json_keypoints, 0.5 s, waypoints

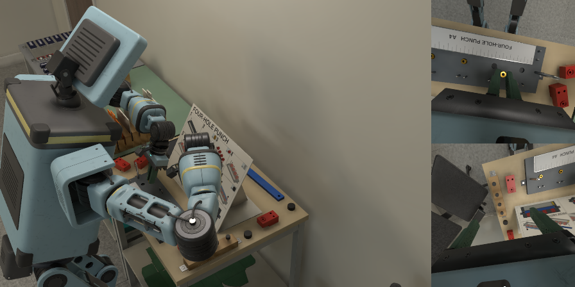R 341 -295 241, 0 0 -100, 1 100 0, 110. L 316 59 81, -34 3 -94, 6 100 1, 13. Base. Camera -168 -1279 1280, 40 69 -60, 85 -53 -4
{"right": {"points": [340.4, -295.2, 360.9, 340.2, -360.1, 240.9, 341.4, -230.1, 241.0]}, "left": {"points": [356.7, 55.8, 193.6, 317.3, 75.4, 80.8, 315.2, 42.8, 80.6]}, "base": [0.0, 0.0, 0.000]}

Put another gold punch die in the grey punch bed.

{"right": {"points": [340.4, -295.0, 360.7, 340.2, -360.0, 240.7, 341.4, -230.0, 240.8]}, "left": {"points": [347.3, 36.6, 159.1, 306.4, 46.6, 46.3, 306.3, 26.6, 46.3]}, "base": [-0.1, -0.1, 0.000]}
